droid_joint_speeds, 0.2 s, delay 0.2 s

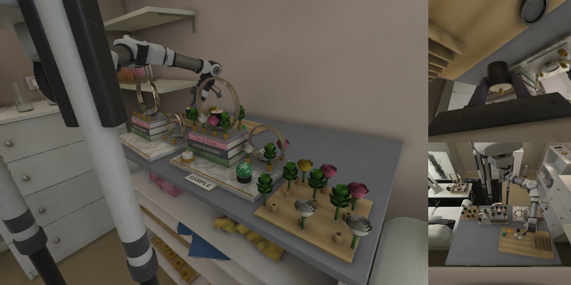R joints -18 100 115 65 81 105 19, 812 -21 94, -26 49 -83, -88 -47 -1, 47. Torso joints 664. Base. Camera -133 -405 351, 88 26 -39, 25 -96 -7

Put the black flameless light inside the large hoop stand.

[-0.53, 0.27, -0.13, 0.20, -0.36, 0.20, -0.38, 0.63, 0.000, 0.000, 0.000, 0.00]
